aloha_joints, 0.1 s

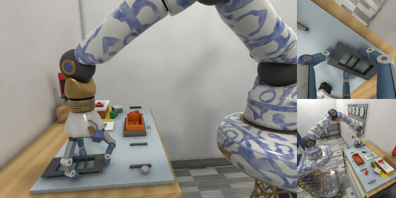R joints -22 54 -30 81 30 53 -18, 609 33 27, 0 0 -100, 100 4 0, 77, tips 0 -46 147, 41 23 146, -40 22 146. Torso joints 511. Base. Camera 495 409 302, -12 -96 -27, -99 12 1
[-0.382, 0.934, -0.517, 1.413, 0.517, 0.927, -0.308, 0.54, 0.000, -0.046, 0.147, 0.041, 0.023, 0.146, -0.040, 0.022, 0.146, 0.511, 0.000, 0.000, 0.000]

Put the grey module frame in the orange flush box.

[-0.391, 0.889, -0.535, 1.419, 0.498, 0.966, -0.284, 0.44, 0.000, -0.037, 0.145, 0.027, 0.016, 0.144, -0.027, 0.016, 0.144, 0.511, 0.000, 0.000, 0.000]
